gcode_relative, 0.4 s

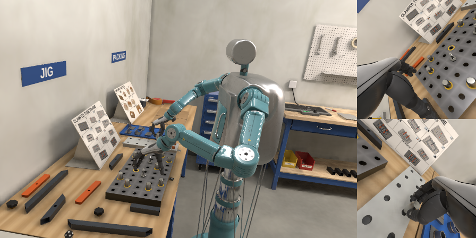R 436 -330 78, 0 -1 -100, 99 -17 0, 17, tips 16 30 124, 24 62 125, 7 62 125. L 462 300 168, 0 0 -100, -94 34 0, 96, tips 15 12 123, 21 -106 124, 4 -106 125. Base. Camera 442 1331 733, -8 -95 -30, -99 5 10

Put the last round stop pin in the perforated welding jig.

T1 G91 G1 X18.5 Y74.9 Z30.3 A0.0 B0.0 C0.0 S2.0
